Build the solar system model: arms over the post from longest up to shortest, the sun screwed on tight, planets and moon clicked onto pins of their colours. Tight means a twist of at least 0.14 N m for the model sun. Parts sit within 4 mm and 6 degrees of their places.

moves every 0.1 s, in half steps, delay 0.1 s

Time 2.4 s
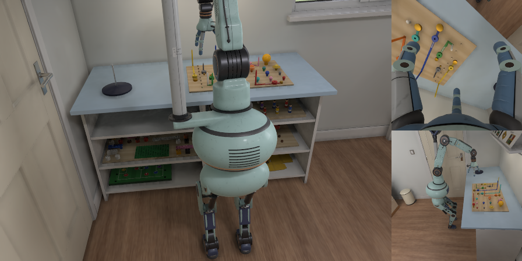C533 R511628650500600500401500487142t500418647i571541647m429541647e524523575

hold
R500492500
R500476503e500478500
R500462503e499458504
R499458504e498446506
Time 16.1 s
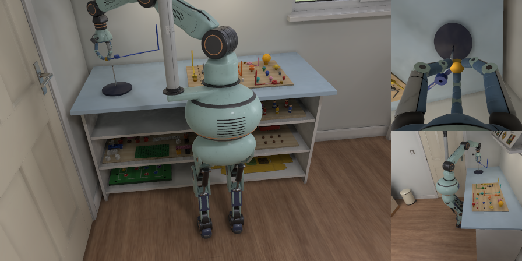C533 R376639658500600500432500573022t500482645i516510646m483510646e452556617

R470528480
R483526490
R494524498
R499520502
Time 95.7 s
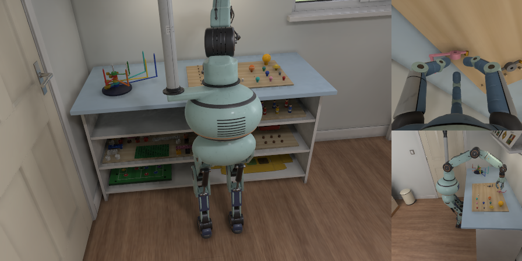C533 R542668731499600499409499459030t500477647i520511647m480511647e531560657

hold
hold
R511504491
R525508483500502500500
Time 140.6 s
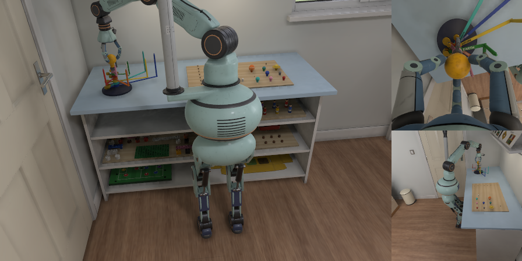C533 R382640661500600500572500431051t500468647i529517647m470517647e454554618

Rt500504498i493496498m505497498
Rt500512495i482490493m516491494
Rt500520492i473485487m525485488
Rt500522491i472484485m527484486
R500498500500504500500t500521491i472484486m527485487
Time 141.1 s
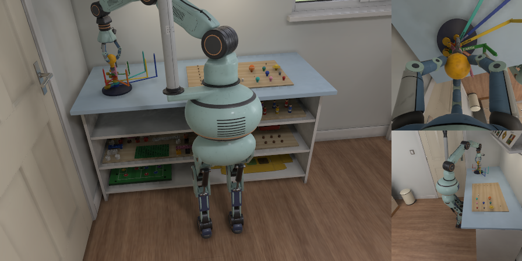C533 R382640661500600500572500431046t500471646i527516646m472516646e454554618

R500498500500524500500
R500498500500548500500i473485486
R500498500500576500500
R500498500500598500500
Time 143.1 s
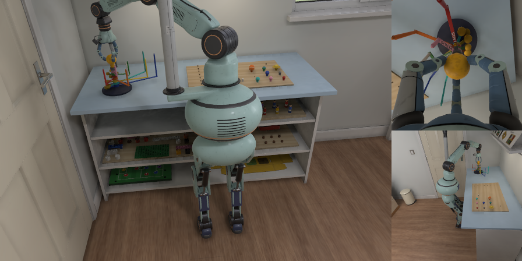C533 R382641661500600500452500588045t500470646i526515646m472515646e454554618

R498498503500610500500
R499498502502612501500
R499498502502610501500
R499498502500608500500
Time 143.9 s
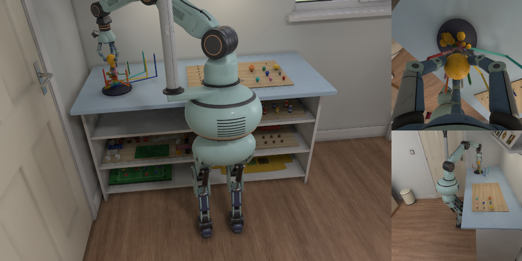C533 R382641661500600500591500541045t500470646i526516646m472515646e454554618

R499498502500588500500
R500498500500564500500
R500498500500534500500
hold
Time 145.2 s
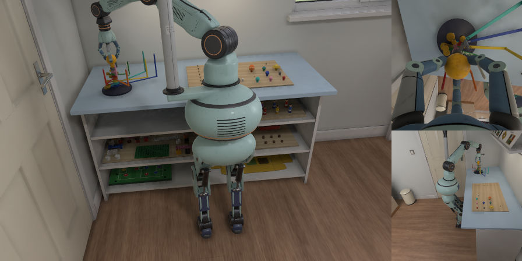C533 R382641661500600500596500473045t500471646i527516646m473516646e454554618

Rt500496500i503502500m497502500
Rt500494500i505503500m495503500
Rt500494500i505502500
Ri503501500m498501500
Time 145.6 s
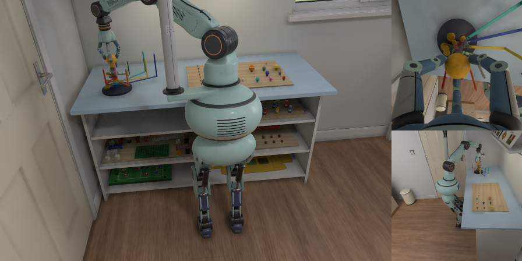C533 R382640661500600500596500473054t500466646i530518647m469518647e454554618

hold
R500500500500488500500
R500500500500466500500
R500500500500440500500
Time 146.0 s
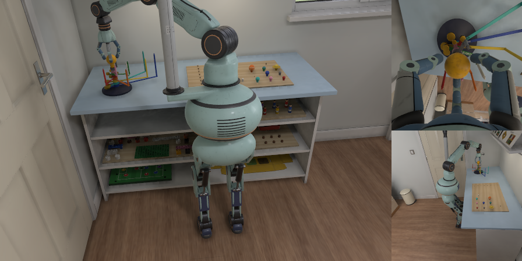C533 R382640661500600500597500476060t500462646i533519647m467519647e454554618

R500500500500412500500
R500500500500394500500
R502500501500390500500
R502500501500390500500
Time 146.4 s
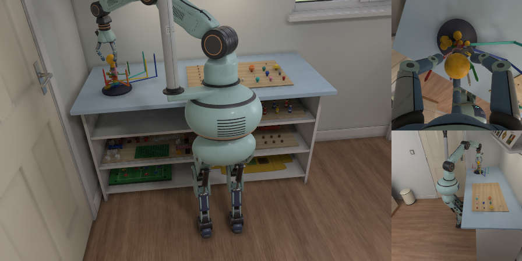C533 R382640661500600500593500536060t500462646i533519647m467519647e454554618

R500500500500390500500
R500500500500390500500
R500500500500388500500
R500500500500390500500
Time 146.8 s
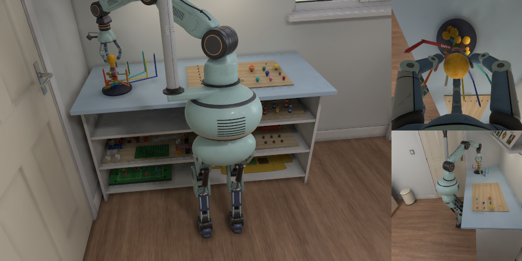C533 R382640661500600500527500596060t500462646i533519647m467519647e454554618

R500500500500390500500
R500500500500390500500
R500500500500388500500
R500500500500390500500
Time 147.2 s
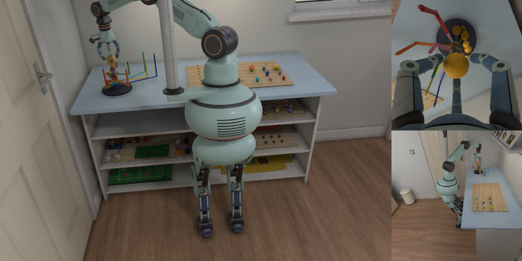C533 R382640661500600500447500585060t500462646i533519647m467519647e454554618

R500500500500390500500
R500500500500390500500
R500500500500392500500
R500500500500390500500
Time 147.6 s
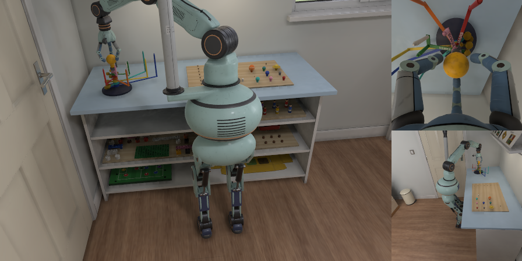C533 R382640661500600500404500529060t500462646i533519647m467519647e454554618

R500500500500390500500
R500500500500390500500
R500500500501390498500
R500500500501390498500
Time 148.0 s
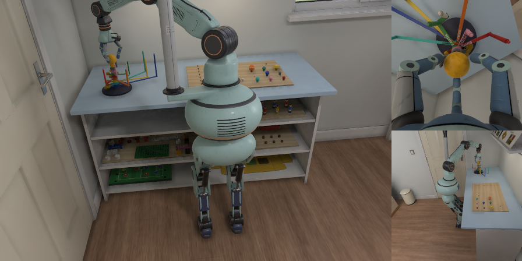C533 R382640661500600500420500440060t500462646i533519647m467519647e454554618

R500500500500390500500
R500500500500390500500
R500500500500390500500
R500500500500390500500
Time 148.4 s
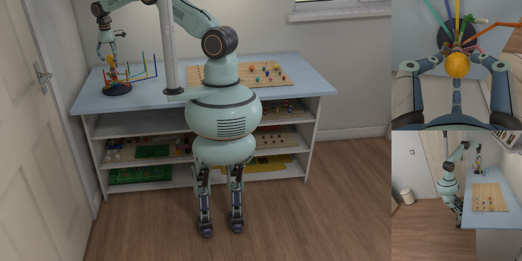C533 R382640661500600500480500402060t500462646i533519647m467519647e454554618

R500500500500388500500
R500500500500402500500
R500500500500426500500
R500500500500452500500t500504500i495498500m504497500
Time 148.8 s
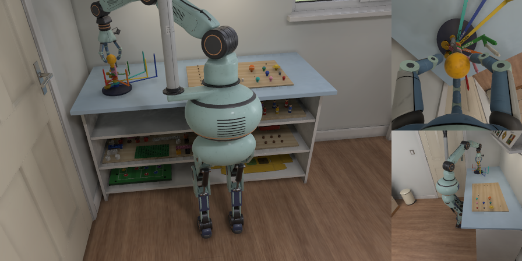C533 R382640661500600500561500420060t500462646i533519647m467519647e454554618

hold
Rt500504500i495498500m505498500
R500500500500500500500t500504500i496497500m505498500
Rt500504500i496497500m505498500
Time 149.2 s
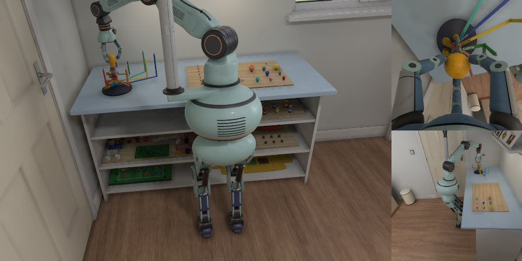C533 R382640661500600500572500430052t500466646i529517647m470517647e454554618

Rt500504501i500499500m501500500
Rt500501500i498499499m502499499
Rt500508497i487493495m512493495
Rt500516494i477487490m523487490
Rt500521491i471484485m528483485
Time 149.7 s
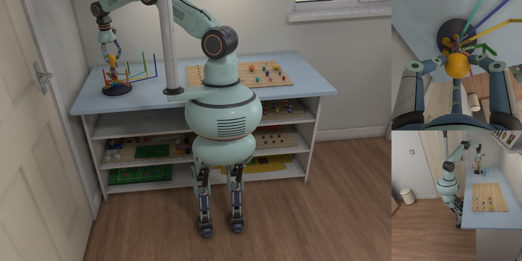C533 R382640661500600500572500431046t500470646i527516646m473516646e454554618

R500498500500512500500i472484486m528484486
R499498502500534500500
R499498502500562500500
R500498500502590501500
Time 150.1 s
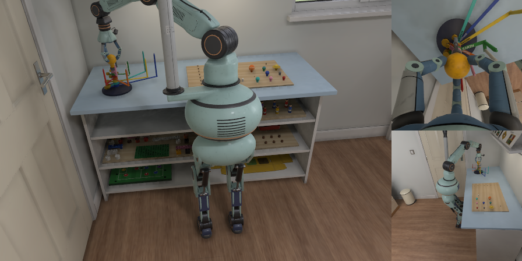C533 R382640661501600500552500415045t500471646i527516646m473516646e454555618

R500498500502604501500
R500498500500610500500
R499498502500610500500
R497498500500612500500
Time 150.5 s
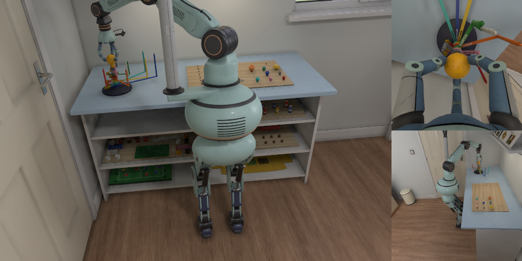C533 R382641661500600500485500401045t500470646i527515646m474515646e454554618

R498498499500608500500
R497498500500610500500
R497498500500610500500
R499498502502612501500
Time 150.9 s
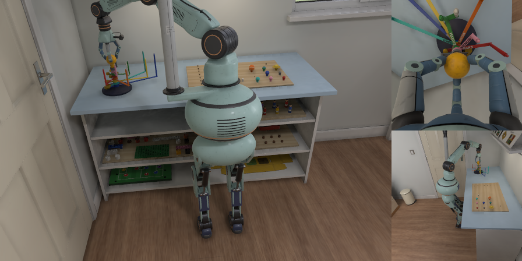C533 R382641661500600500417500444045t500470646i527514646m474515646e454554618

R499498502502610501500i471487486m526485487
R497498500500610500500
R497498500500612500500
R497498500500610500500
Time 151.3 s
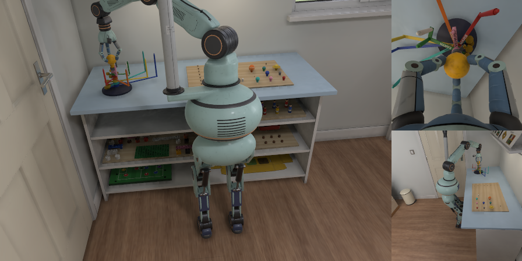C533 R382641661500600500403500523045t500469646i527514646m474514646e454554618

R499498502500610500500
R499498502500612500500
R499498502500610500500
R499498502502608501500
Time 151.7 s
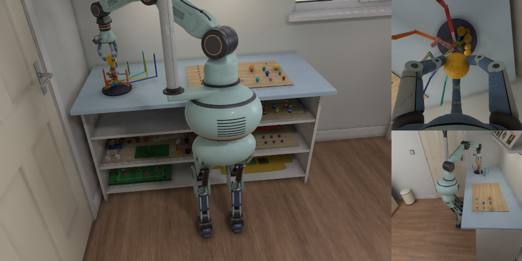C533 R382641661500600500452500588045t500469646i526515646m473514646e454554618

R499498502502610501500
R499498502500612500500
R499498502500610500500i474486486m528487486
R499498502500610500500
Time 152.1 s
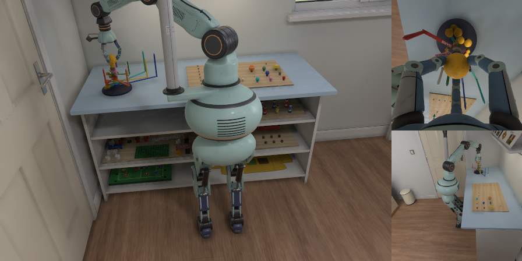C533 R382641661500600500541500591045t500470646i526515646m473514646e454554618

R499498502500610500500
R499498502500610500500
R499498502502610501500
R499498502502610501500
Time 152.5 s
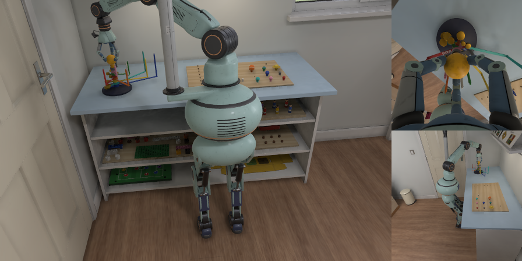C533 R382641661501600500591500542045t500470646i526515646m473515646e454555618

R499498502500600500500
R499498502500576500500
R499498502500548500500
R499498502502522501500
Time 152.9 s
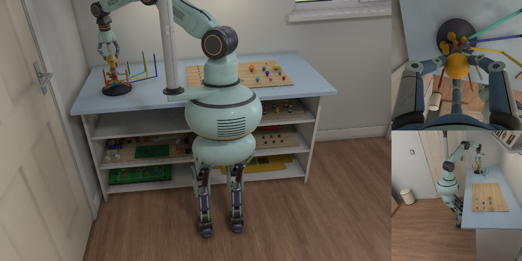C533 R382641661501600500597499475045t500470646i526516646m473515646e454555618

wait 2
Rt500515494i480488491m522489491
Rt500505499i493496498m508496498
Rt500499500i501500500m499500500
Rt500497500i502501500m498501500
Rt500495500i504502500m496502500
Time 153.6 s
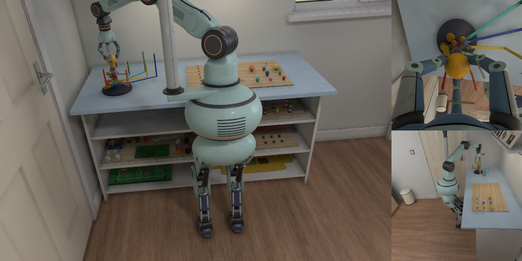C533 R382641661500600500596500472048t500469646i528517647m471516647e454554618

Rt500493500i506503500m495503500
Rt500495500m495503499
Ri503501500m498502500
R501500498500496500500
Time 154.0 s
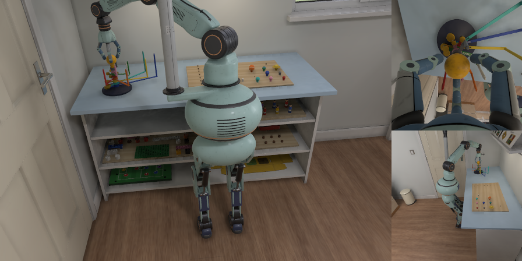C533 R382640661500600501596500472061t500462646i533519647m466519646e454554618

R500500500500476500500m501500500
R500500500500450500500t500500501
R500500500500418500500
R500500500500396500500
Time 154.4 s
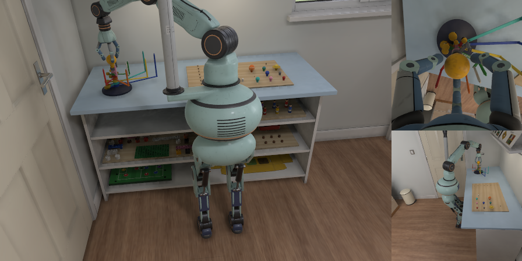C533 R382640661500600501600500498061t500462647i533519647m467520647e454554618

R500500500500384500500
R500500500500384500500
R500500500500382500500
R500500500500384500500
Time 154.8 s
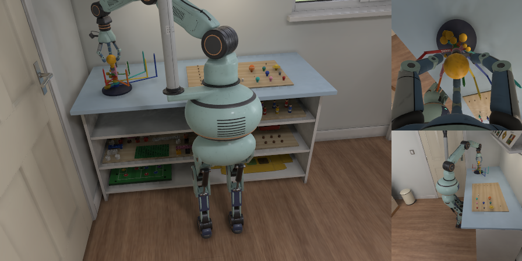C533 R382640661500600500566500575061t500462647i533519647m467520646e454554618

R500500500500384500500
R500500500500386500500
R500500500500408500500
R500500500500432500500t500506500i496498500m504497500
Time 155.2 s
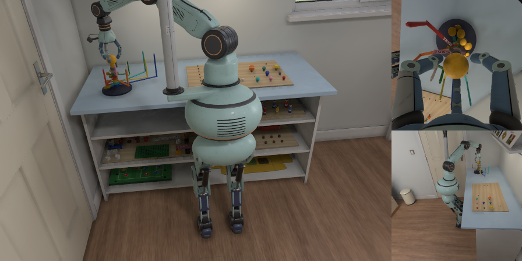C533 R382640661500600500488500599061t500462647i533519647m467520646e454554618

R500500500500464500500
Rt500506500i496498500m504497500
Rt500501500i496497500m504498500
Ri496497500m504498500
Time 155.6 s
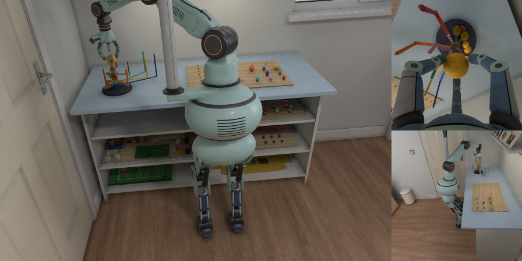C533 R382640661500600500465500594051t500467647i530517647m471517646e454554618

Ri496498500m504498500
Ri495498500m500501500
Rt500504499i497499499m503499499
Rt500508498i493496498m508496498
Rt500512496i489494495m513492495
R500500500500504500500i488493495m514492495
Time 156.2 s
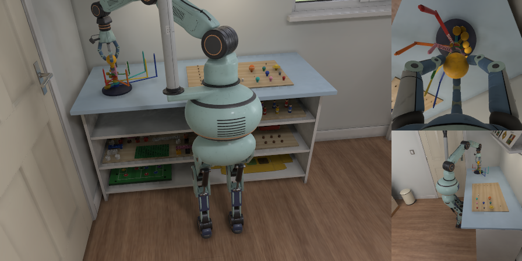C533 R382641661500600500466500594046t500468647i526515647m473516647e454554618

R500500500500522500500m513492495
R500498500500544500500
R500498500500570500500
R500500500500592500500
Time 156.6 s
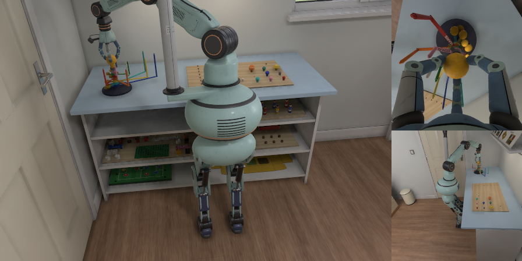C533 R382641661500600500488500599045t500468647i526515646m473516646e454554618

R500500500500600500500
R500498500500600500500
R500498500500602500500
R498498499500602500500
